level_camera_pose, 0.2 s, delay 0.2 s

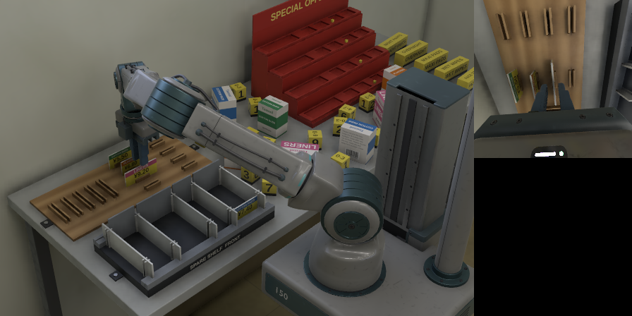R -235 1050 1462, 1 100 0, 69 0 -72, 20. Base. Camera 1115, 0 58 81, 100 0 0
R441763616501600500569500428020 B500500500

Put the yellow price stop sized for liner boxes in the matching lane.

R442764615500600501569500428020
